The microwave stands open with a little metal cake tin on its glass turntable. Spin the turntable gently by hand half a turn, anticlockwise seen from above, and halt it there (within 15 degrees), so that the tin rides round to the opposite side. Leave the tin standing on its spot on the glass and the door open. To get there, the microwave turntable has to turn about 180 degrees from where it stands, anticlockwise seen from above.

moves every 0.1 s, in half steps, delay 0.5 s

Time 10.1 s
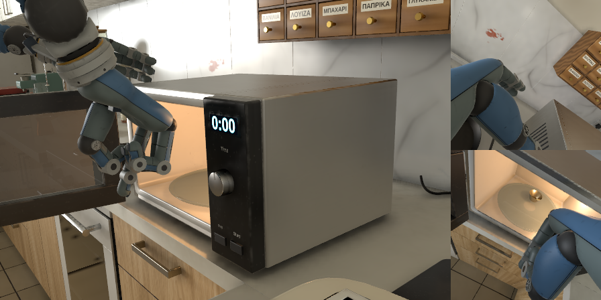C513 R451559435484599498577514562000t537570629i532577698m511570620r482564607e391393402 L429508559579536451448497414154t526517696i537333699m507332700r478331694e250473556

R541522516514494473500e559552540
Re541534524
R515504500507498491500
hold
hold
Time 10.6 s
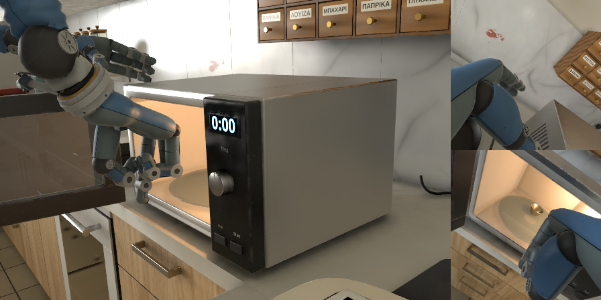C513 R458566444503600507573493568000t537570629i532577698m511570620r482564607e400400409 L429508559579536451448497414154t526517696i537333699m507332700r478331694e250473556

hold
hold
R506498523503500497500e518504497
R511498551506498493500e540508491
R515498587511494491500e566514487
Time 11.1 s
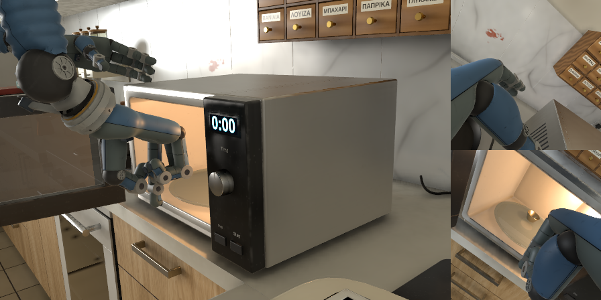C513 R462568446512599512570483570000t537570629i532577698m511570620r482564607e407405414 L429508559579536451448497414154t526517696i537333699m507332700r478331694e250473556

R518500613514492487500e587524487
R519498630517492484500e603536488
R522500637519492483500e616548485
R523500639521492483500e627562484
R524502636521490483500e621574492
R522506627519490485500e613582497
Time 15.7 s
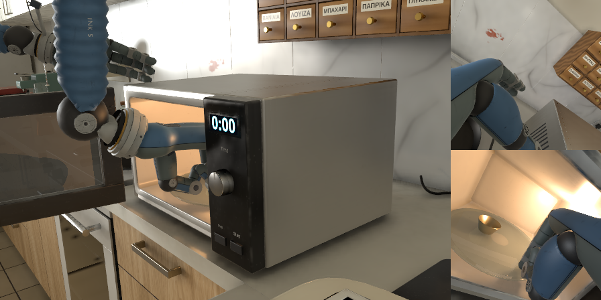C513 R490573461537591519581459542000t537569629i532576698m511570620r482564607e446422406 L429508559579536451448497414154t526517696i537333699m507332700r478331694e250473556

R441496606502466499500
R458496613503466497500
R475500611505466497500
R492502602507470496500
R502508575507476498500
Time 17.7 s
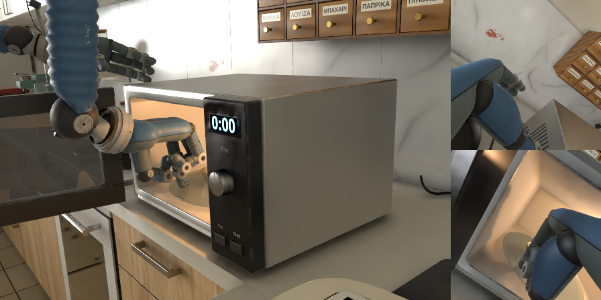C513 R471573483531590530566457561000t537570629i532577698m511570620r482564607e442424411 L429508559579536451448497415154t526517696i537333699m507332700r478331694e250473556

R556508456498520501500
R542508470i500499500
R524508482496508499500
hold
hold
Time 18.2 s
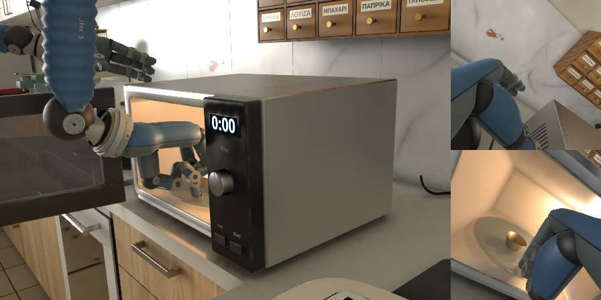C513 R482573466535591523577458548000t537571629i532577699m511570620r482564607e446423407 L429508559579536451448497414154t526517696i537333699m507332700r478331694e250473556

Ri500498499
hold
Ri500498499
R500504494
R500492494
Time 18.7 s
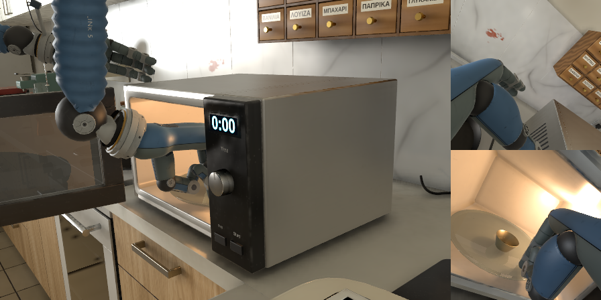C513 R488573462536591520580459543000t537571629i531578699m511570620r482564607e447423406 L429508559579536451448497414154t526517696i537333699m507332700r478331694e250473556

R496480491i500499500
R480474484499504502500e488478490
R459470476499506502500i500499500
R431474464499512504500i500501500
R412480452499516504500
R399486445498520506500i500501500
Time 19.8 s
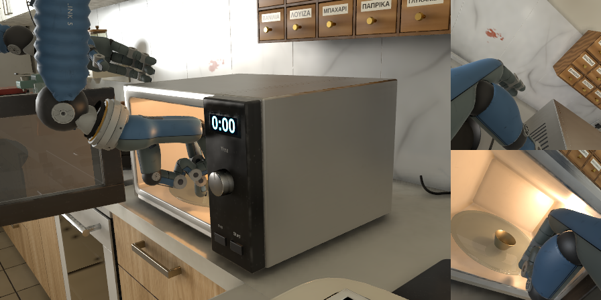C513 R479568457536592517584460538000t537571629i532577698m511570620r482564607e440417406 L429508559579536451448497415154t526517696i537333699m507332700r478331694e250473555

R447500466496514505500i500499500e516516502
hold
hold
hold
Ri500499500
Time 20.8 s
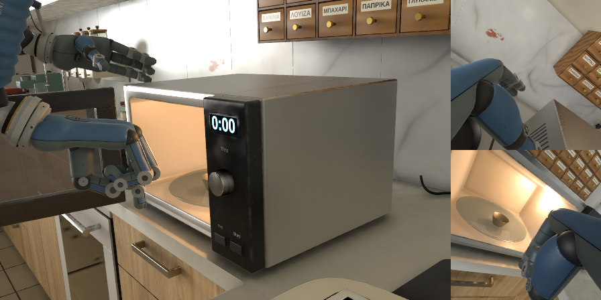C513 R454568442534594508591465521000t537571629i532577698m511570620r482564607e436419411 L429508559579536451448497414154t526517696i537333699m507332700r478331694e250473556

Ri500499500
hold
Ri500499500
Ri500499500
Ri500501500
Ri500499500
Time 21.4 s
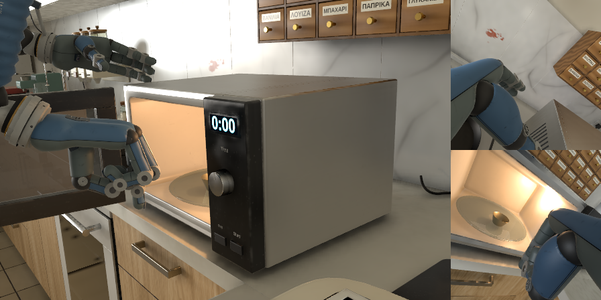C513 R454568442534594508591465521000t537571629i532577698m511570620r482564607e436418411 L429508559579536451448497414154t526517696i537333699m507332700r478331694e250473556

Ri500499500
hold
hold
hold
hold
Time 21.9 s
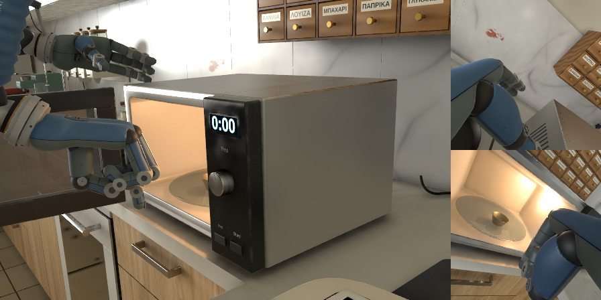C513 R454568442534594508591465521000t537570629i532577698m511570620r482564607e436418410 L429508559579536451448497414154t526517696i537333699m507332700r478331694e250473556

hold
hold
hold
hold
hold
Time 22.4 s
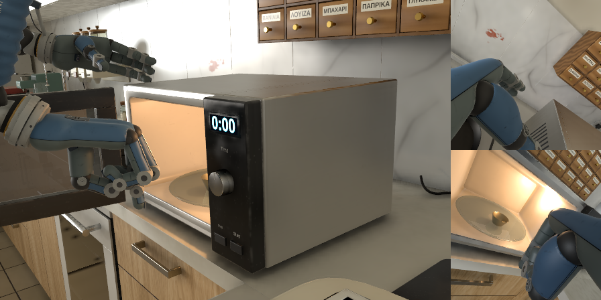C513 R454568442534594508591465521000t537570629i532577698m511570620r482564607e436418410 L429508559579536451448497414154t526517696i537333699m507332700r478331694e250473556

done
